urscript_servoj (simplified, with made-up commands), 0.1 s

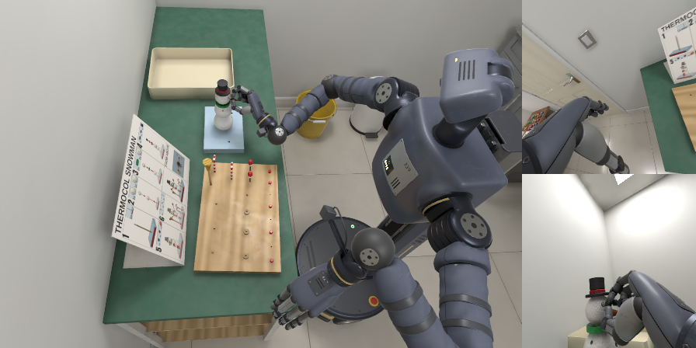R joints 22 53 -48 106 -57 -94 135, 563 -434 205, 87 -46 -19, -15 -60 78, 1, tips 17 34 106, 19 56 108, 7 44 67, -10 41 60, -21 40 55. L joints 96 69 -65 124 72 -105 70, 462 316 349, 0 0 -100, -92 -38 0, 96, tips 15 12 123, 21 -106 124, 4 -106 125, -13 -107 122, -28 -104 102. Torso joints 691. Base. Camera 619 469 1090, -12 -53 -84, -99 11 7
right: servoj([0.3908, 0.9271, -0.8375, 1.8539, -0.9920, -1.6394, 2.3573])
right: rq_move(251)
right: set_thumb([0.017, 0.034, 0.106])
right: set_index([0.019, 0.056, 0.108])
right: set_middle([0.007, 0.044, 0.067])
right: set_ring([-0.010, 0.041, 0.060])
right: set_little([-0.021, 0.040, 0.055])
left: servoj([1.6721, 1.1984, -1.1275, 2.1704, 1.2653, -1.8249, 1.2224])
left: rq_move(0)
left: set_thumb([0.015, 0.012, 0.123])
left: set_index([0.021, -0.106, 0.124])
left: set_middle([0.004, -0.106, 0.125])
left: set_ring([-0.013, -0.107, 0.122])
left: set_little([-0.028, -0.104, 0.102])
set_torso([0.691])
set_base([0.000, 0.000, 0.0000])

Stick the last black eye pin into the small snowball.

right: servoj([0.3950, 0.9233, -0.8373, 1.8462, -0.9915, -1.6346, 2.3574])
right: rq_move(255)
right: set_thumb([0.017, 0.035, 0.106])
right: set_index([0.020, 0.052, 0.106])
left: servoj([1.6716, 1.1969, -1.1283, 2.1686, 1.2643, -1.8245, 1.2219])
